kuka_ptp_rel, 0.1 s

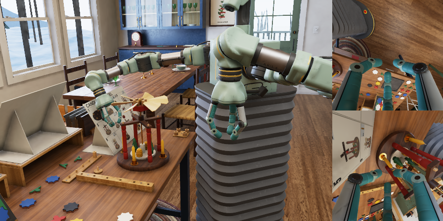R joints 83 38 -98 51 -95 109 27, 547 -294 174, -30 39 -87, -53 69 49, 30, tips 0 -23 147, 20 12 147, -20 11 146. L joints 108 86 -86 121 -129 136 92, 327 443 359, 1 0 -100, -27 96 -1, 30, tips 0 23 147, 20 -11 146, -20 -11 147. Torso joints 484. Base. Camera 716 1132 672, -28 -91 -30, -95 31 -3

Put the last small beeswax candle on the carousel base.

R: PTP_REL {A1 0.53, A2 -0.24, A3 -0.39, A4 -1.00, A5 -0.13, A6 0.94, A7 -1.06}
L: GRIP(30.5)
